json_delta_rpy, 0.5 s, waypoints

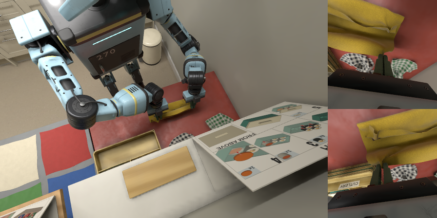R 443 31 99, 33 -6 -94, 20 98 1, 8. L 489 232 103, 34 -9 -94, 22 98 -1, 2. Base. Camera 650 -111 964, -26 21 -94, 54 84 4

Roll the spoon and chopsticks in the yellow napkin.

{"right": {"position": {"x": -48.6, "y": 9.4, "z": 2.8}, "rotation": {"roll": -2.0, "pitch": -8.3, "yaw": 0.1}, "grip": 0.06}, "left": {"position": {"x": -48.2, "y": 10.9, "z": 2.2}, "rotation": {"roll": -1.9, "pitch": -8.5, "yaw": 0.3}, "grip": 0.00}}
